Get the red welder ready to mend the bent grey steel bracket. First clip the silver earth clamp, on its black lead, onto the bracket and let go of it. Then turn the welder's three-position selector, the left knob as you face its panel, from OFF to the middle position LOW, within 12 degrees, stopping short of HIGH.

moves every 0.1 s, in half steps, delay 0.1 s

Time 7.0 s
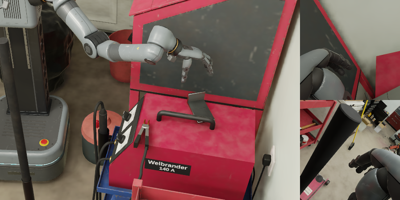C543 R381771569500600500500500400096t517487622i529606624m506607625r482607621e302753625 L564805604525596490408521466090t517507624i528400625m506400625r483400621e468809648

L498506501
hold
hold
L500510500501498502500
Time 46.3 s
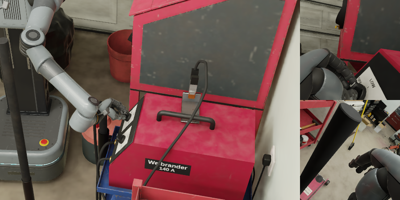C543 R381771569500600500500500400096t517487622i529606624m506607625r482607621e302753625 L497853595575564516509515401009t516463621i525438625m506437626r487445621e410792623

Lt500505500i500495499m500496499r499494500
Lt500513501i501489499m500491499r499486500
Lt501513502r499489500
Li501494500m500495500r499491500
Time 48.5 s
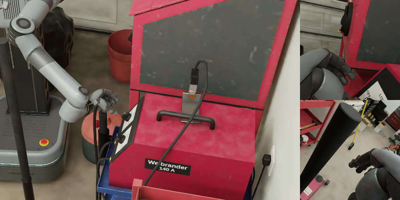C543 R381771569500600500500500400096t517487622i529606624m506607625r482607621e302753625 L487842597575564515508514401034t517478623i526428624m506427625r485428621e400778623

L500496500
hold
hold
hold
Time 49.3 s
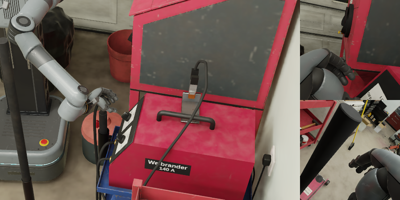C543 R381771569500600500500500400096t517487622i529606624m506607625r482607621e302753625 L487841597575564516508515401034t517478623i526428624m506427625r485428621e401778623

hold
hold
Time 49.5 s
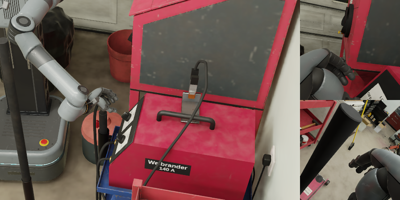C543 R381771569500600500500500400096t517487622i529606624m506607625r482607621e302753625 L487841597575564516508515401034t517478623i526428624m506427625r485428621e401778623

hold
hold
hold
hold
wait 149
done
